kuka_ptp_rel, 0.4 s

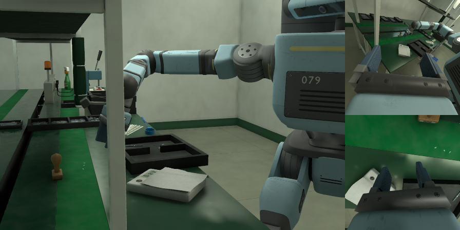R joints 45 89 -55 115 -114 75 -124, 482 -591 120, 25 -23 -94, -46 -88 10, 59. L joints 54 32 -35 106 -67 54 -28, 577 84 372, 3 -100 -7, -99 -4 15, 94. Torso joints 183. Camera 1306 73 391, -87 -46 -18, -47 88 0

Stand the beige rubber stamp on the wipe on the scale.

R: PTP_REL {A1 -1.55, A2 1.51, A3 0.06, A4 -10.20, A5 -3.75, A6 -9.56, A7 3.66}
